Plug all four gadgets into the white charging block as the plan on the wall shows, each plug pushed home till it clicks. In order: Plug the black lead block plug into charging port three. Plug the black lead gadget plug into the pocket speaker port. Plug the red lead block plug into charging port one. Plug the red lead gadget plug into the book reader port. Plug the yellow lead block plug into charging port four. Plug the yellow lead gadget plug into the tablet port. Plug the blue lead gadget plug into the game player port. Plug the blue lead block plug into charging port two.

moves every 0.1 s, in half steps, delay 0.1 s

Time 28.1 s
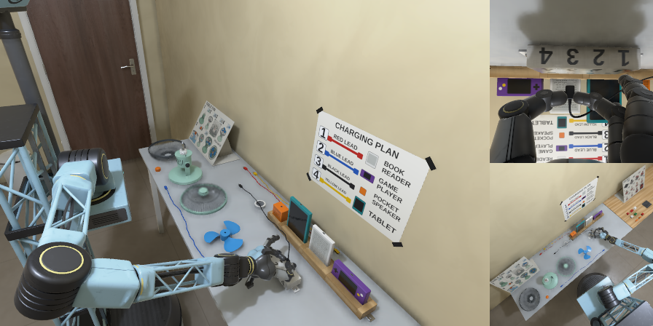C530 R543714434578542547450496587009t500481658i530593677m500513661r470593677e405628348

hold
hold
R500500502496500509500
R500500502492500518500
R501498504488500521500t500510494m500485491r500501500
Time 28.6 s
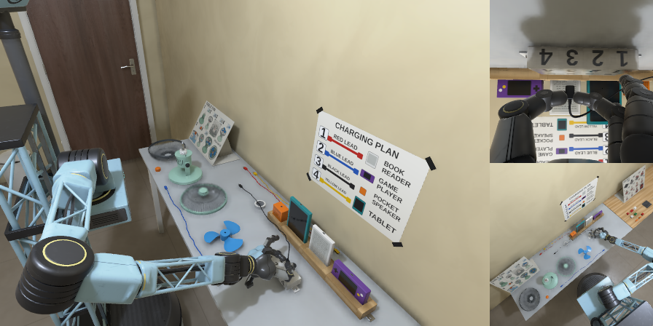C530 R543714434575548545450496587009t500481658i530595677m500513661r470593676e410618351

R500498502488502521500t500511493m500482489
R502496502490502519500t500513492m500480487
R502498502493500514500t500515491m500477485
R500498500t500514491i500499500m500478486r500499501
Rt500513492m500480488
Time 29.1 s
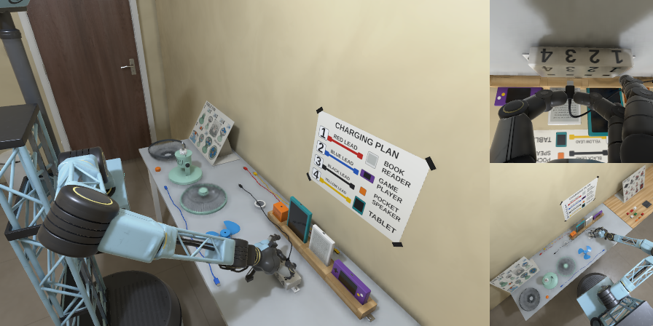C530 R543714434568560541451496587009t500481658i530594677m500513661r470594676e420598361

R500498502498500500500t500509495i500497501m500486492r500497501
R500500502i500499500r500499501
Ri500501500
Rr500501499
hold
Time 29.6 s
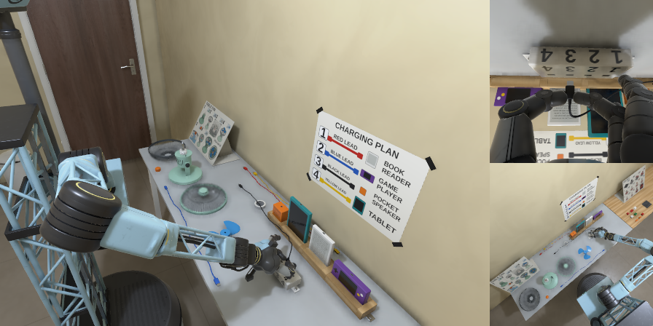C530 R543714434568561541451496587009t500481658i530594677m500513661r470593677e421597362

hold
R500506498502502498500
R502514498503502497500
R500514498
R500508500t500510494i500500499m500485491r500501500
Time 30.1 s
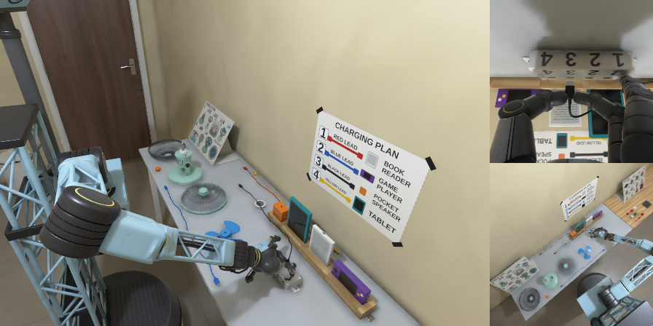C530 R543716434569559541452495588009t500481658i530595677m500513661r470593676e420600360

R500506502500500498500t500511493m500482489
R500508500t500513492m500480487
R500510500t500515491m500477485
R500510502t500516490i500499501m500475483
R498512500t500518488m500472480
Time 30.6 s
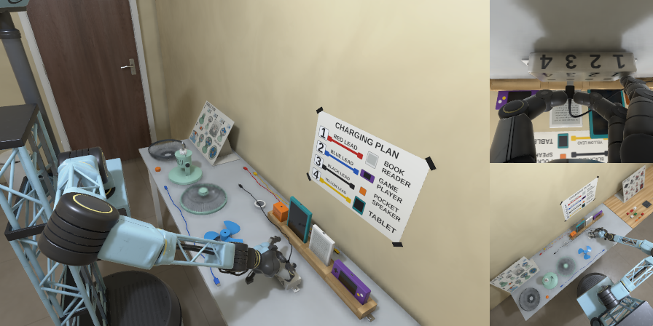C530 R543717434569559542452493588009t500481658i530595675m500513661r470595676e419603359

R498512500
R498514502
R498516502
R498516502
hold
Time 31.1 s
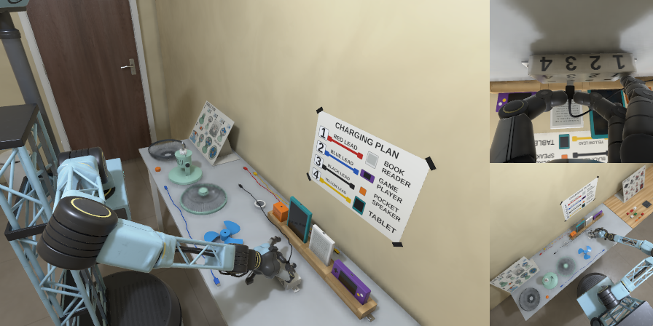C530 R543718434569559543453491588009t500481658i530596675m500513661r470595676e419605358

hold
R499508504
R499500504
R499494504
R498492502
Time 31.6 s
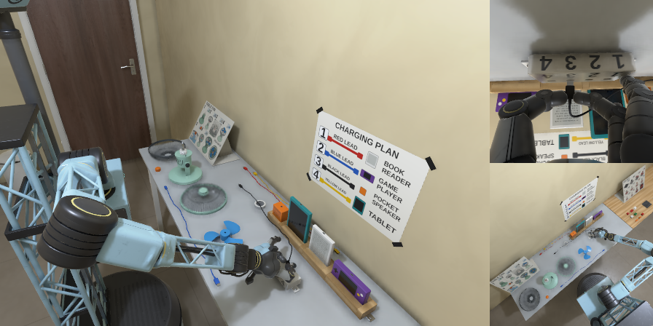C530 R543717434569559542452493588009t500481658i530595676m500513661r470595676e419603359

R500494500
hold
Rt500516490m500474482
R500500502498500498500t500513492i500498501m500478485r500498501
Rt500515491i500499501m500475483r500499501
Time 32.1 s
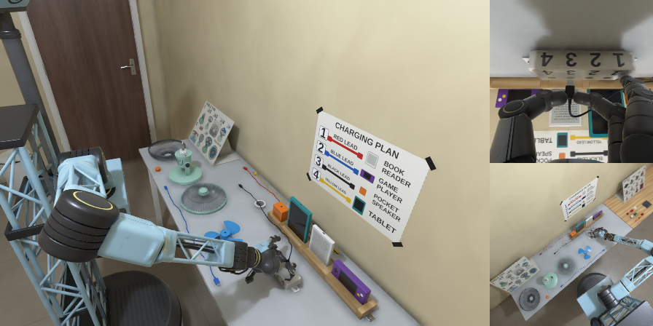C530 R543716434570559541452496588009t500481658i530595676m500513661r470594676e420601360

Rt500517490i500499500m500473481
Rt500517489m500472480r500501500
R500500500
R500500500498500502500
R500502500492500512500
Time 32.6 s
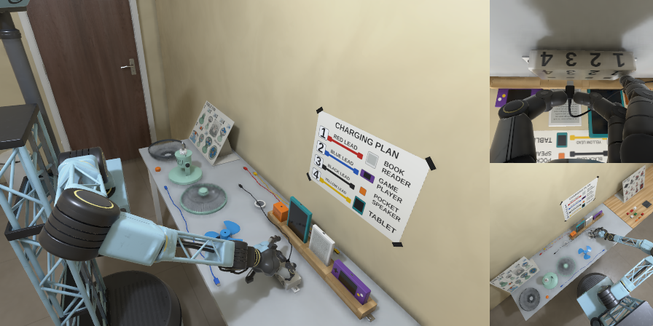C530 R543716434569560541452496588009t500481658i530595676m500513661r470595677e420600360

R500502502486500519500
R503502503489500515500
R500502500495500507500
R499506496
R500508500
